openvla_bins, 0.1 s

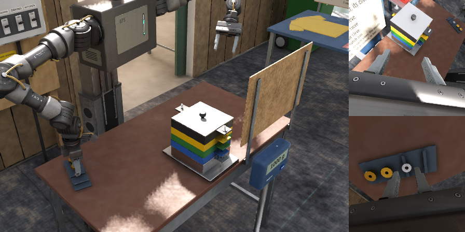R -396 207 1483, -1 84 55, 46 49 -74, 33. L 225 -301 1637, -22 96 -17, -95 -18 26, 71. Base. Camera 1049, 1 -83 -55

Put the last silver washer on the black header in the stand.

128 132 130 128 128 128 76 128 128 128 128 128 128 165 128 128 128
